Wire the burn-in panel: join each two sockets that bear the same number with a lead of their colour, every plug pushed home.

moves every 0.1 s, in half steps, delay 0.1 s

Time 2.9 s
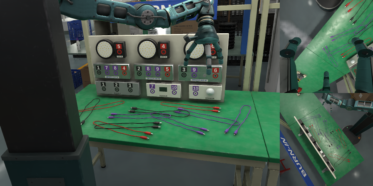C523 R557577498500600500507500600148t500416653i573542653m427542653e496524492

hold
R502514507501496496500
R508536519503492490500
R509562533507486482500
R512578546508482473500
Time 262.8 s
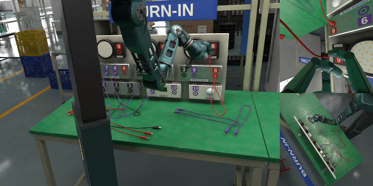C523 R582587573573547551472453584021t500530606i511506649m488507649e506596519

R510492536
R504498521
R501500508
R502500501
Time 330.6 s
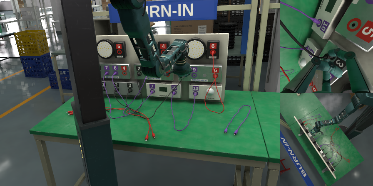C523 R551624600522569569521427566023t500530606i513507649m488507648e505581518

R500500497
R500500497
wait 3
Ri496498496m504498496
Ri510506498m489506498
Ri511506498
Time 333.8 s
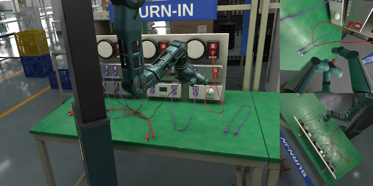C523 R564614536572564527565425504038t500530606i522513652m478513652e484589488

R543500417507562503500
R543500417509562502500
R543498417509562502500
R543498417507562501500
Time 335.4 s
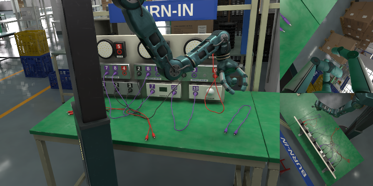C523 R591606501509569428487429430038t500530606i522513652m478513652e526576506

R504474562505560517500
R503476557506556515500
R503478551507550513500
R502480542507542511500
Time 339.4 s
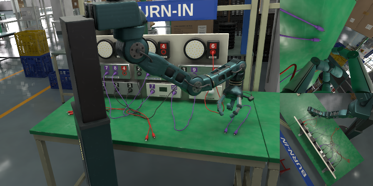C523 R591649518461571441461429441038t500530606i522513652m478513652e546604516

R500538500
R500534500
R500524500
R500514500
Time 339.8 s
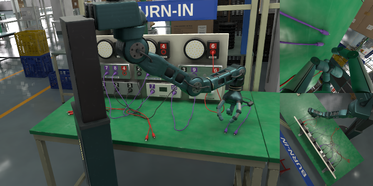C523 R591656518461571441461429441038t500530606i522513652m478513652e546605515

R500506500
hold
hold
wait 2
R500514500500494500500
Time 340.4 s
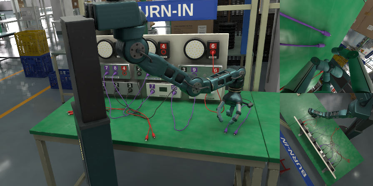C523 R591656518461571441461429441038t500530606i522513652m478513652e546605515

R497528500500488500500
R497538500500484500500
R499540502500484500500
R500536500500490500500
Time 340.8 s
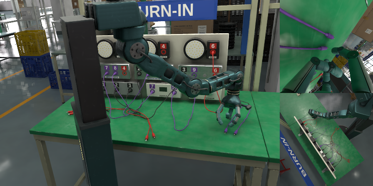C523 R591662518466571438466429438038t500530606i522513652m478513652e544607516

R500528500
R500520500
R500512500
hold
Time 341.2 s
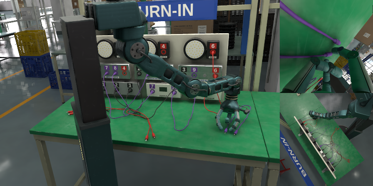C523 R590668518468571437468429437038t500530606i522513652m478513652e544607516

hold
hold
hold
Ri492495500m509495500
Ri481489493m520489492
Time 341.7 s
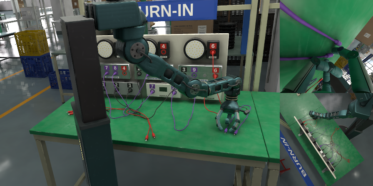C523 R591668518468571437468429437036t500530606i521512653m479512652e544607516

Ri478487487m522487487
Ri478487486m522488486
Ri479488484m520488484
hold
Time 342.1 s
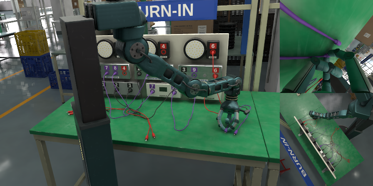C523 R591668518468571437468429437021t500530606i512507649m489506648e544607516

hold
hold
hold
hold
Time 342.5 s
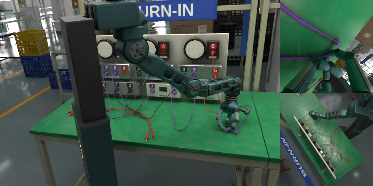C523 R591668518468571437468429437021t500530606i512507649m489506648e544607516

R500490500
R500474500
R500452500
R500438500
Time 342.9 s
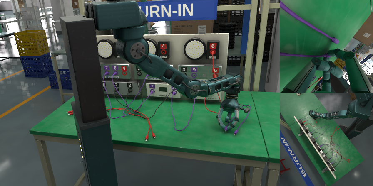C523 R591664518468571437468429437021t500530606i512507649m489506648e544607516

R500454500
hold
hold
hold
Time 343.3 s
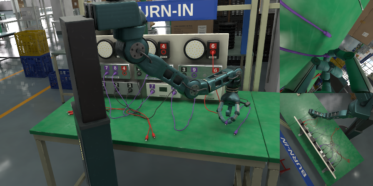C523 R590657518468571437468429437021t500530606i512507649m489506648e543607516

hold
hold
hold
hold
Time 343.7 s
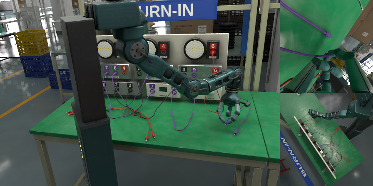C523 R591657518468571437468429437021t500530606i512507649m489506648e544607516

R500498500
R500492500e500494500
R500482500e500482500
R500472500e500470500
R500460500e500462500
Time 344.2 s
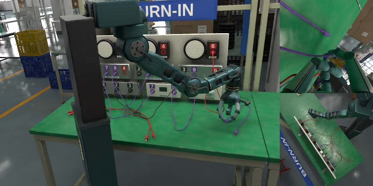C523 R591653518468571437468429437021t500530606i512507649m489506648e544604516

R500452500e500460500
R500452500e500460500
R498456499e500460500
R500456500e500460500
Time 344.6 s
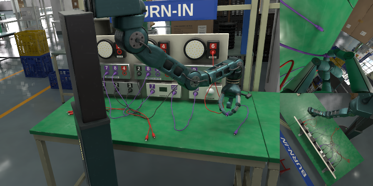C523 R591644518468571437468429437020t500530606i511507649m490506648e544598516

R500460500e500462500
R500464500e499462502
R500464500e497460500
R500460500e500460500
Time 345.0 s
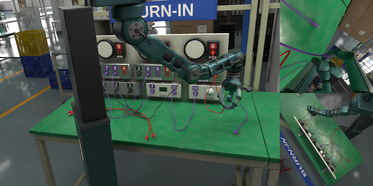C523 R591636518468571437468429437020t500530606i511507649m490506648e544589516

R500460500e500462500
R500462500e500462500
R500464500e497462500
R500462500e499462502
